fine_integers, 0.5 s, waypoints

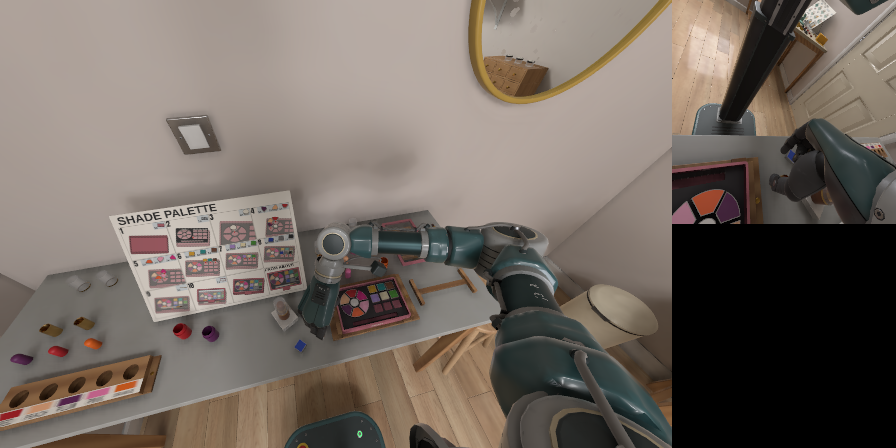R 334 -40 69, 1 -1 -100, -83 56 -1, 20, tips 15 22 124, 15 72 126, 7 44 74, -10 40 66, -21 39 59. Base. Camera 132 -21 629, 68 -15 -72, -22 -98 0
33403,-4044,6935,-14679,27736,-133,2047,1536,2226,12438,1536,7159,12571,672,4387,7373,-982,3990,6579,-2119,3900,5934,0,0,0

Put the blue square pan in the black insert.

31546,2773,3551,-12191,28886,48,2011,1559,2217,12435,1532,7168,12569,670,4386,7382,-989,4032,6602,-2092,3897,5933,-15,-12,2
